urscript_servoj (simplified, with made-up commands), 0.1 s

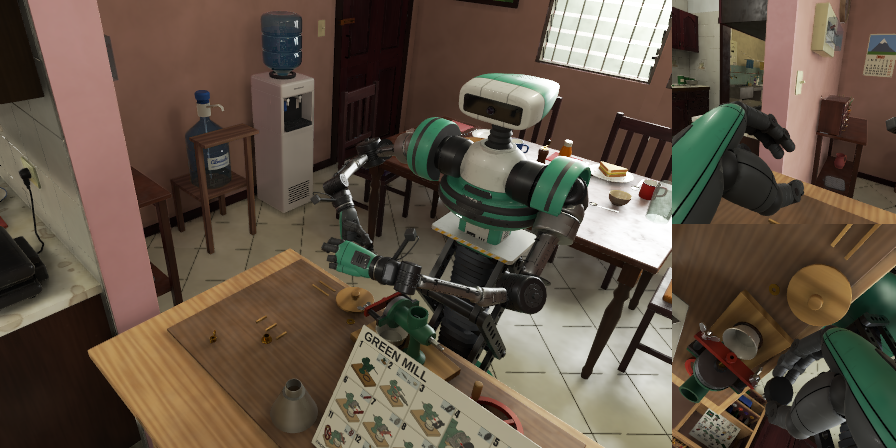R joints -30 64 22 129 104 -68 109, 333 -192 224, 8 99 -12, 14 -13 -98, 25, tips 15 27 124, 23 66 125, 6 68 125, -10 43 56, -22 42 51. L joints 48 8 -35 78 96 -53 -14, 516 -138 323, -28 -81 -52, -65 56 -52, 30, tips 15 -24 125, 23 -69 126, 6 -70 126, -10 -40 66, -21 -39 60. Torso joints 347. Base. Camera 1264 553 1026, -62 -58 -52, -70 71 4
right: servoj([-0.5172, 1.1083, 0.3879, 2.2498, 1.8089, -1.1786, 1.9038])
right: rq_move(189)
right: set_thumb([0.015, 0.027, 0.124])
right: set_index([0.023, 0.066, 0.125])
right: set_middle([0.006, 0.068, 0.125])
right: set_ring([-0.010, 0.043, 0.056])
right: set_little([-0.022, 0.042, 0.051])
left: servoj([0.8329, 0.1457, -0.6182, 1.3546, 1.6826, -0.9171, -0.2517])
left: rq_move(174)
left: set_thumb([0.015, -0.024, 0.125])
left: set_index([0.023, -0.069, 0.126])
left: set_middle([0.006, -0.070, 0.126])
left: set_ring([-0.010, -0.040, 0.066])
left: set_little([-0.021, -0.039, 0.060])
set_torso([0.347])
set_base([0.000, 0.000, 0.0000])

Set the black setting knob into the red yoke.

right: servoj([-0.3172, 1.0977, 0.0534, 2.1735, 1.7259, -0.9933, 1.8824])
right: rq_move(229)
right: set_thumb([0.016, 0.044, 0.119])
right: set_index([0.022, 0.057, 0.122])
right: set_middle([0.006, 0.059, 0.122])
right: set_ring([-0.011, 0.042, 0.056])
right: set_little([-0.021, 0.042, 0.051])
left: servoj([0.8323, 0.1455, -0.6178, 1.3539, 1.6837, -0.9175, -0.2532])
left: rq_move(175)
set_base([0.000, 0.000, -0.0002])
